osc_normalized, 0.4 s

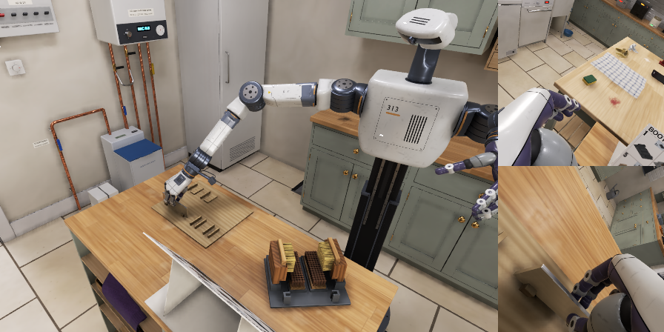R 458 -741 55, -7 -35 -93, 98 -18 0, 11, tips 15 34 124, 24 58 126, 6 60 125, -10 40 66, -22 39 59. L 505 140 494, 46 -68 -57, -76 -63 15, 96, tips 15 12 123, 21 -106 124, 4 -106 125, -13 -107 122, -28 -104 102. Base. Camera 1189 -3 867, -75 -40 -53, -49 87 3

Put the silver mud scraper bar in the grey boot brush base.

[0.000, 0.000, 0.000, 0.000, 0.000, 0.000, 1.00, 0.001, 0.031, -0.001, 0.002, -0.024, -0.005, 0.000, -0.044, -0.001, 0.000, 0.000, 0.000, 0.000, 0.000, 0.000, 0.000, 0.000, 0.000, 0.000, 0.000, 0.000, -1.00, 0.000, 0.000, 0.000, 0.000, 0.000, 0.000, 0.000, 0.000, 0.000, 0.000, 0.000, 0.000, 0.000, 0.000, 0.000, 0.000, 0.000, 0.000]
